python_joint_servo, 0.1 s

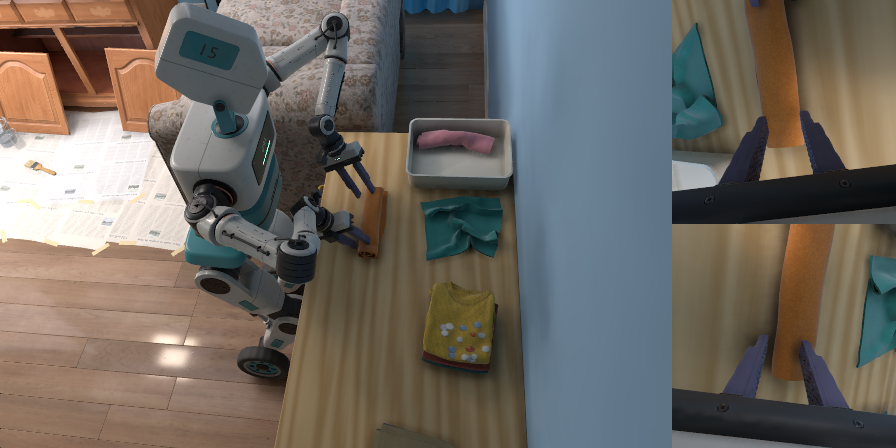R joints 103 31 -127 137 -142 61 30, 392 -74 29, 48 22 -85, 87 1 50, 42. L joints 109 39 -127 140 -134 58 23, 389 101 57, 46 -22 -86, -88 0 -47, 42. Torso joints 302. Base. Camera 635 -1081 1493, -18 58 -79, 98 14 -11
right.servo_j([1.794, 0.547, -2.217, 2.387, -2.480, 1.073, 0.522])
right.gripper.move(0.042)
left.servo_j([1.905, 0.684, -2.215, 2.446, -2.342, 1.015, 0.395])
left.gripper.move(0.042)
torso.move(0.302)
base.move(0.000, 0.000, 0.000)

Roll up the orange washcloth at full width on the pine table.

right.servo_j([1.791, 0.547, -2.218, 2.386, -2.485, 1.073, 0.524])
left.servo_j([1.788, 0.691, -2.191, 2.443, -2.462, 1.077, 0.415])
torso.move(0.304)
